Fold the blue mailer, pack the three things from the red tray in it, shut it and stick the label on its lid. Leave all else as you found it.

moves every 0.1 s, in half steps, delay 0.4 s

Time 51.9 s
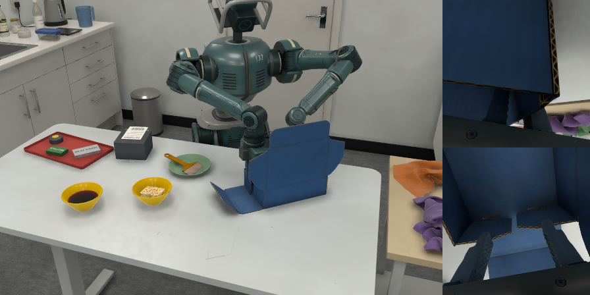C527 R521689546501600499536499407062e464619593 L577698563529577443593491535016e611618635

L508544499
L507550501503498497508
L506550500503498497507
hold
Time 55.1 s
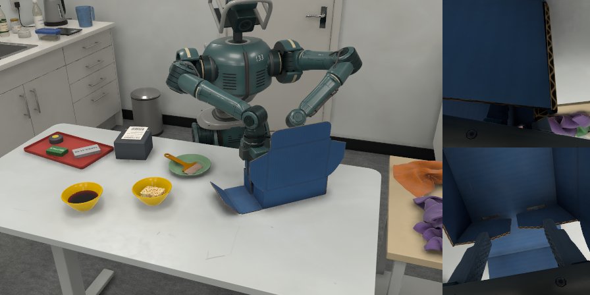C527 R521688546501600499535499406066e464619593 L578700563530577444593490536015e611619634

L503544500
R499516502 L503544500500500500497
hold
hold
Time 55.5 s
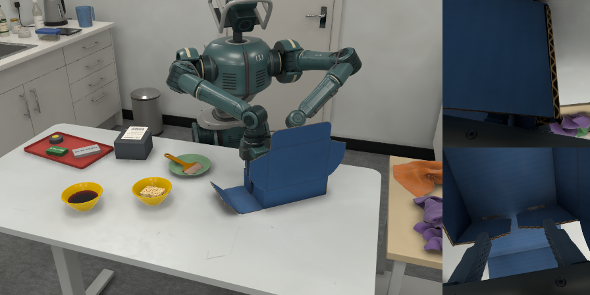C527 R521688546501600499535499406066e464619593 L578701563530577444593490536015e611619634

hold
hold
R490482502498486499460
R480452504495472496460
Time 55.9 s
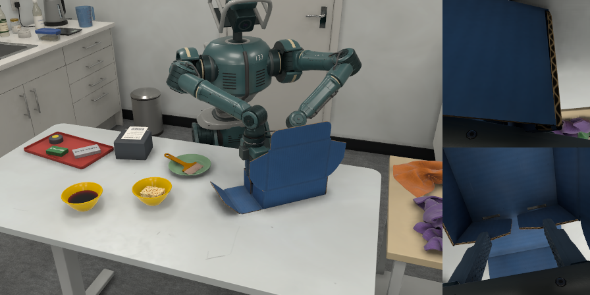C527 R521688546500600499535499406065e465619593 L578702563529579445593491536015e611620634

R473450498492464493460
R470476495492462493460
R467496493494462492460
R467502493494464492467
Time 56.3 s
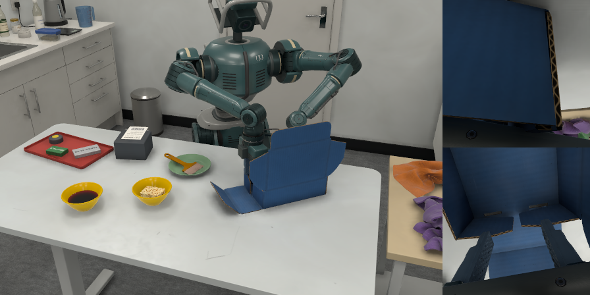C527 R520685547501600498541498409056e463618593 L578702564529579446593491535015e611620634

R467504493492464493500e450498509
R467504493492464493500
R467504493492464493500
R465504491494464492500
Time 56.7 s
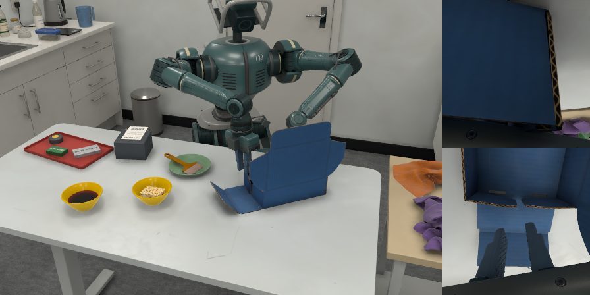C527 R513680547508599493564490424020e451614594 L578702564529579446593491535015e611620634

R467504493494464492500
R467504493492464493500
R468506491492462493500
R468506488492462493500
